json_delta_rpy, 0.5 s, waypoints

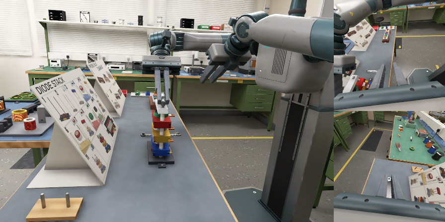R 665 203 208, 10 75 -66, 99 -13 0, 12. L 476 100 256, 8 -76 -64, -99 -10 0, 29. Camera 820 830 365, -25 -93 -29, -97 24 5

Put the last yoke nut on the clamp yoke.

{"right": {"position": {"x": -0.5, "y": 0.3, "z": -2.8}, "rotation": {"roll": -0.1, "pitch": 0.1, "yaw": 0.5}, "grip": 0.23}, "left": {"position": {"x": 0.0, "y": -0.1, "z": 0.0}}}
